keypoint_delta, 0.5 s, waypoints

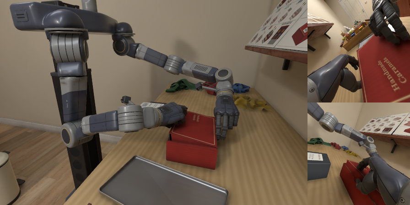R 74 288 583, 30 77 56, 75 -55 37, 36, tips 9 35 119, 24 85 125, 6 86 125, -10 41 66, -21 39 60. L 236 319 544, -6 97 -25, 25 26 93, 42, tips 15 -23 124, 22 -82 126, 6 -78 125, -10 -40 62, -21 -39 56. Base. Camera 378, 0 34 94, 100 1 0

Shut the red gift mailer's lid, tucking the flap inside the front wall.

R507527504458527484533474521t505452503i500500500m500499500r499499500l500500500 L501502501503505515493497485t500511501i502498500m500494500r499499496l500499497 B500500501
